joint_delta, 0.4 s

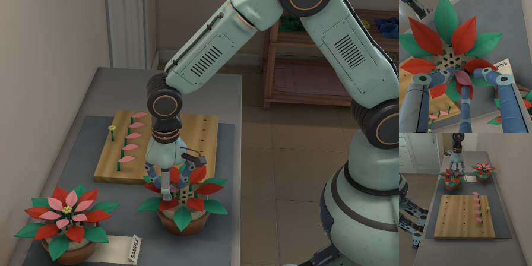R joints -10 23 107 -2 43 -20, 441 81 133, -3 -1 -100, 85 53 -3, 40, tips 0 -31 147, 23 13 146, -22 13 146. Torso joints 254. Base. Camera 318 1021 976, 5 -81 -59, -100 -7 2

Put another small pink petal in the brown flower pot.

R500491498501511499498t500505500i500500500m500500500 B500500500
